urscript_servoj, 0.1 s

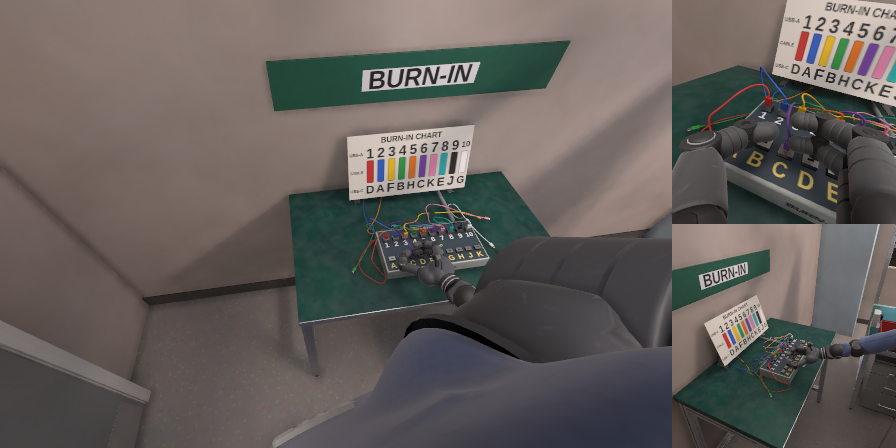R joints -46 26 17 112 4 -2 118, 461 -601 97, 94 -16 -31, -14 -99 8, 13, tips 0 -18 159, 15 17 160, -15 17 160. Torso joints 941. Base. Head -35 50. Camera 112 -52 953, 53 -36 -77, -57 -82 0
servoj([-0.8016, 0.4548, 0.2976, 1.9578, 0.0704, -0.0368, 2.0669])
rq_move(234)
set_thumb([0.000, -0.018, 0.159])
set_index([0.015, 0.017, 0.160])
set_middle([-0.015, 0.017, 0.160])
set_torso([0.941])
set_base([0.000, 0.000, 0.0000])
set_head([-0.6096, 0.8739])

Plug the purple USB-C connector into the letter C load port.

servoj([-0.7996, 0.4541, 0.2963, 1.9532, 0.0695, -0.0326, 2.0686])
rq_move(233)
set_middle([-0.015, 0.017, 0.161])
set_base([0.000, 0.000, 0.0002])
set_head([-0.6075, 0.8730])
